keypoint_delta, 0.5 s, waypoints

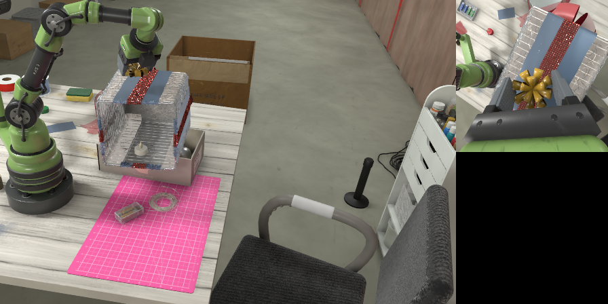R -215 420 1054, -30 83 47, 83 -1 56, 65. Camera 791, 4 54 84, 100 -8 0

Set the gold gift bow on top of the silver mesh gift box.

R502520531511502510508498499
